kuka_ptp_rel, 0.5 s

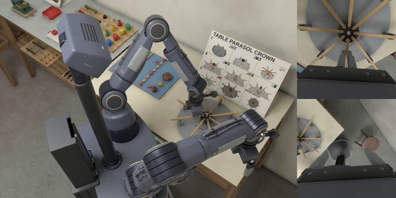R joints 1 8 6 100 -21 75 19, 404 -262 331, 0 0 -100, -15 -99 0, 110. L joints -4 45 10 112 -47 38 39, 414 113 78, -1 0 -100, -24 -97 0, 7. Torso joints 587. Base. Camera 3 -648 1364, 15 59 -80, 94 -34 -8

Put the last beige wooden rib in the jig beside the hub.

L: PTP_REL {A1 -0.06, A2 1.09, A3 -0.77, A4 -0.11, A5 -0.77, A6 -1.11, A7 0.47}
L: GRIP(0.0)
